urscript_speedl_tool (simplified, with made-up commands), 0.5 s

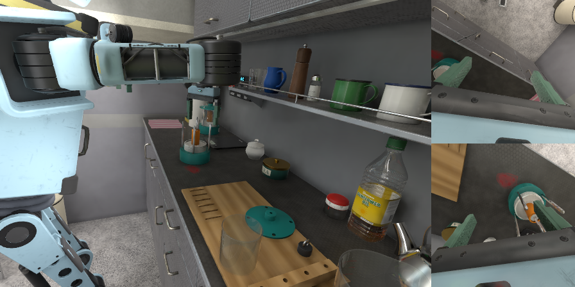R -36 190 839, 1 100 1, -87 0 50, 107. L -383 114 978, 0 100 0, -66 0 75, 110. Base. Camera 402, 3 32 95, 100 -8 0

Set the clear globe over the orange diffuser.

right: speedl(in_tool([0.192, -0.190, 0.043, 0.00, 0.01, 0.07]), a=5)
right: rq_move(7)
left: speedl(in_tool([0.000, 0.000, 0.000, 0.00, 0.00, 0.00]), a=5)
left: rq_move(0)
set_base([0.000, 0.000, 0.000])
